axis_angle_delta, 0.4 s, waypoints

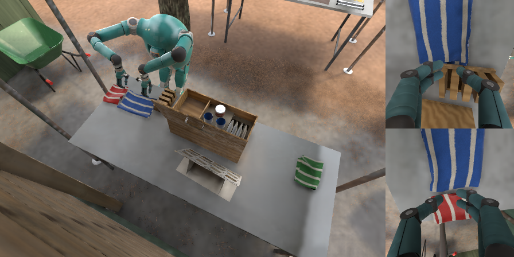R 475 -150 150, 15 0 -99, 99 -1 15, 24, tips 0 -21 146, 12 20 147, -12 20 147. L 470 73 143, 13 -2 -99, -99 2 -13, 24, tips 0 21 146, 12 -20 147, -12 -20 147. Base. Camera 1235 861 1382, -43 -23 -87, -42 91 -3

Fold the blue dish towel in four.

right position: -0.9 2.5 -0.3; rotation: -0.14 0.04 0.99 24.2; gripper: 4.2; thumb: 0.0 -0.9 0.0; index: 0.0 0.8 0.0; middle: 0.0 0.8 0.0
left position: 4.0 -1.9 -0.3; rotation: -0.08 0.10 0.99 24.1; gripper: 4.2; thumb: 0.0 0.9 0.0; index: 0.0 -0.8 0.0; middle: 0.0 -0.8 0.0
base: 0.0 0.0 0.0
